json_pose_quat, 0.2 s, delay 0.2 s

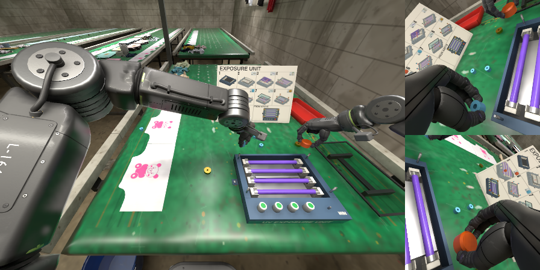R 484 -379 125, 2 -1 -100, 77 63 1, 25, tips 13 19 104, 20 57 105, 5 56 105, -9 35 47, -18 35 43. L 473 -145 132, 0 0 -100, -77 64 0, 10, tips 13 -27 104, 20 -48 105, 5 -49 105, -9 -36 47, -18 -35 42. Base. Head 0 42. Camera 137 -2 471, 74 0 -67, 0 -100 0
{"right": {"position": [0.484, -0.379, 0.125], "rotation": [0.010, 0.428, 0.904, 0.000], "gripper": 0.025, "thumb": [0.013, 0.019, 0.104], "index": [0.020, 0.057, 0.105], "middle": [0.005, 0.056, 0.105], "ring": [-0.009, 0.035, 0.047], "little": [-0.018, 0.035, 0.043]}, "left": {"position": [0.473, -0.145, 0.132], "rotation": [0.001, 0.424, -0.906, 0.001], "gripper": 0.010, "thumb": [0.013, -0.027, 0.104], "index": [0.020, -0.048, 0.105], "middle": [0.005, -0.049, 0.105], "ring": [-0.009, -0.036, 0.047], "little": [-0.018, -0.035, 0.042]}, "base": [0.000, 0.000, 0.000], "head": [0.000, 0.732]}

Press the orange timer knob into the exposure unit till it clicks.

{"right": {"position": [0.358, -0.377, 0.122], "rotation": [0.002, 0.314, 0.949, 0.000], "gripper": 0.010, "thumb": [0.013, 0.033, 0.101], "index": [0.019, 0.051, 0.103], "middle": [0.005, 0.047, 0.102]}, "left": {"rotation": [0.000, 0.424, -0.906, 0.001], "gripper": 0.000, "thumb": [0.015, -0.040, 0.100], "index": [0.018, -0.040, 0.102], "middle": [0.005, -0.043, 0.103], "ring": [-0.009, -0.036, 0.046]}, "head": [-0.002, 0.732]}
